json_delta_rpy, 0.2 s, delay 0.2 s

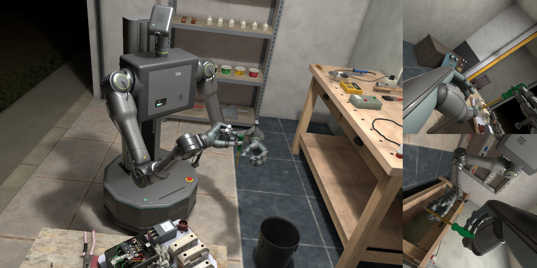R 601 29 317, 64 76 -4, -76 64 -2, 15, tips 18 39 147, 28 71 149, 7 71 149, -12 51 67, -26 50 61. L 603 122 195, 9 -100 0, -100 -9 3, 31, tips 18 -31 149, 28 -80 149, 8 -80 149, -12 -48 78, -25 -46 71. Camera 1314 -893 1015, -61 60 -51, 65 75 10

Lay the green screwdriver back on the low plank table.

{"right": {"position": {"x": 0.2, "y": -0.2, "z": 7.8}, "grip": 0.00, "thumb": {"thumb_x": 0.2, "thumb_y": -1.5, "thumb_z": 1.1}}, "left": {"position": {"x": 0.0, "y": 0.0, "z": 6.9}}}
